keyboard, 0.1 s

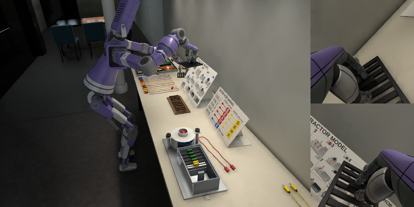R 215 514 1472, 0 100 0, 94 0 35, 5, tips 15 36 125, 25 55 126, 6 57 125, -11 43 56. L 230 856 2099, 0 100 0, -99 0 13, 25, tips 15 -27 124, 24 -67 125, 6 -67 125, -10 -40 66. Base. Camera 883, -3 49 87, 100 6 0

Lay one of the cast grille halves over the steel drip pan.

R> x5 L> x1
